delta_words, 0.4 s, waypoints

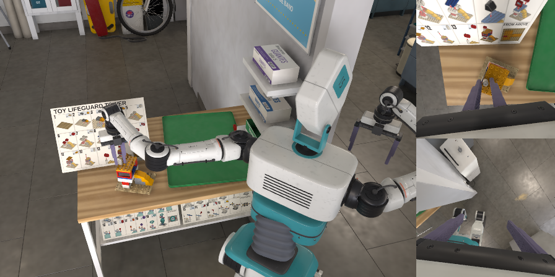R 635 943 1069, 0 100 0, 84 0 -54, 128. L -361 1111 1190, 0 100 0, 93 0 37, 24. Base. Camera 1246, 1 64 77, 100 -2 0

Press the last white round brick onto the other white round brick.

R right 0 L right 1 up 15 away 1 tipaway 0 B500500500
